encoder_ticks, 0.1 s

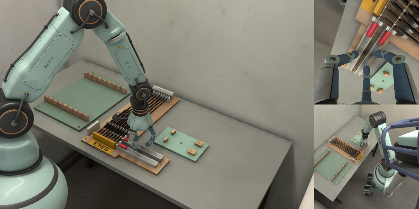R joints 45 32 119 13 23 -41, 281 -304 57, 1 0 -100, 96 -28 1, 44, tips 0 -31 147, 26 15 146, -25 15 146. Torso joints 284. Base. Camera -729 -626 989, 79 20 -58, 28 -96 5
2560,2417,3407,2201,2311,1585,44,0,-31,147,26,15,146,-25,15,146,284,0,0,2048

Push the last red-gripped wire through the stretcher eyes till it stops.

2613,2380,3388,2183,2372,1554,66,0,-41,146,35,21,146,-35,21,146,284,0,0,2048
